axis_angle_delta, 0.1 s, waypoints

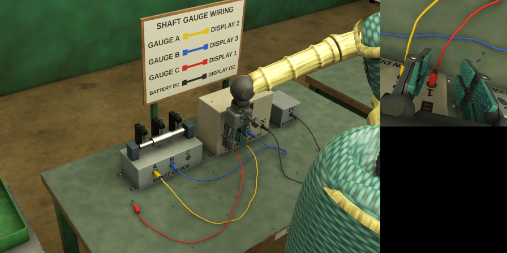R 600 -348 956, 7 -2 -100, 27 96 0, 47. Base. Camera -47 740 1869, 51 -65 -56, -78 -63 2

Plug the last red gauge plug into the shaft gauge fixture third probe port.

position: -1.1 9.0 2.9; rotation: -0.41 0.27 0.87 0.5; gripper: 4.8
base: 0.0 0.0 0.0
